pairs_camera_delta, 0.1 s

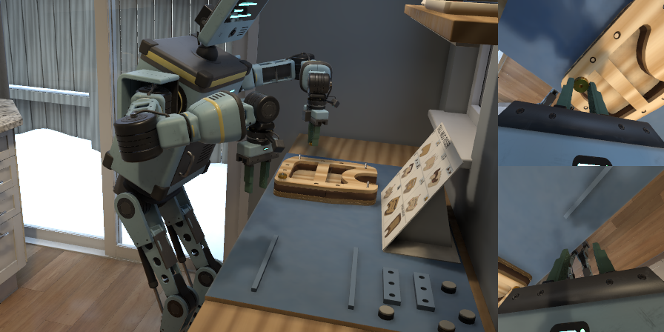R 18 51 1326, -6 94 33, -70 20 -68, 44. L 229 -89 1824, -5 94 33, 30 33 -90, 27. Base. Camera 638, 5 -94 -33

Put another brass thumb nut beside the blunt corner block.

R: position x=+0 y=+0 z=+0 | L: position x=-44 y=+0 z=-2 rotation rx=+0.0 ry=-0.2 rz=+0.5 grip=-27
